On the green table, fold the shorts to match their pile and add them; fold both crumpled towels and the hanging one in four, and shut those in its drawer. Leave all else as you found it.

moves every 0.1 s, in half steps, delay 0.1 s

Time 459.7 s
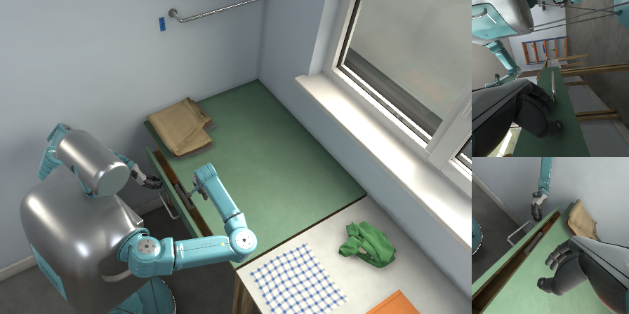C551 R480832462521597487452522585029t515525624i521569625m504569625e517790387 L423881509585550518463530588028t516475624i521431625m504431626e333807511

L537504521505498493500m500500499
L533504519504498496500
L532504517503498497500
L527502516503500497500t499502501
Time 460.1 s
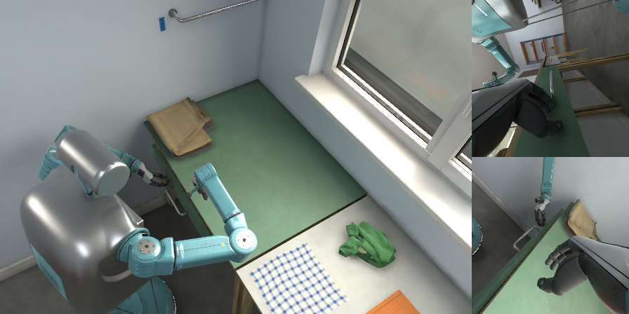C551 R480832462521597488452521585029t515525624i521569625m504569625e517790387 L430882513586547521463529588028t516474624i521431625m504432625e338810511

L526502514503500497500
L523502514
L522502513t498503501
L521502511501500499500
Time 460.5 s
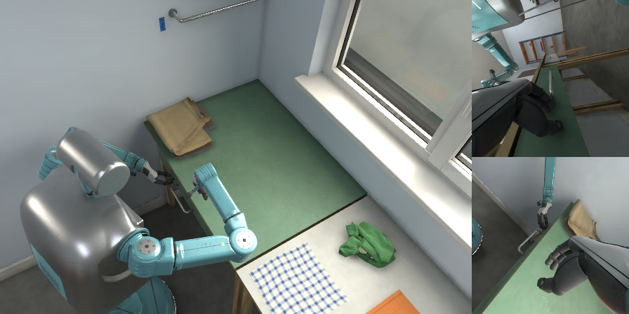C551 R480832462521597488452521585029t515525624i521569625m504569625e517790387 L435882516587545521463528589028t515474625i521431625m504431625e343812511

L518502511
L515502511t499503500
L514502509
L512502508500498500500t499504500
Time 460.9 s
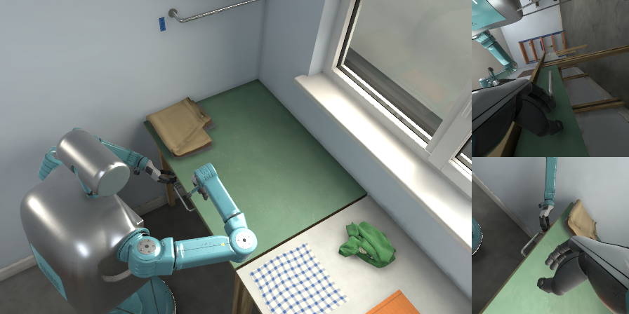C551 R480832462521597488452521585029t515525624i521569625m504569625e517790387 L438882518587545522464528589028t515474624i521431625m504431625e346813510

L511502506
L511500506501500499500
L509500508t500504500
L508500506
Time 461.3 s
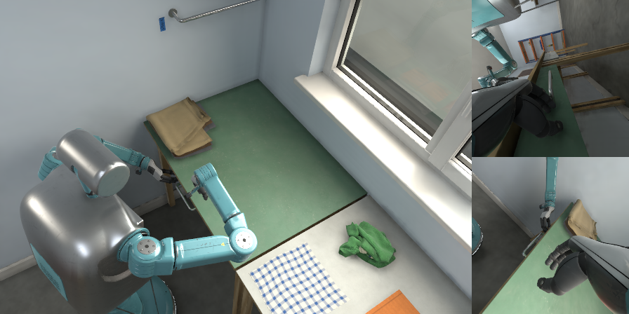C551 R480832462521597488452521585029t515525624i521569625m504569625e517790387 L440882519587544523463528589028t515475624i521431625m504431625e348814510

L507500505
Lt499504501
hold
hold
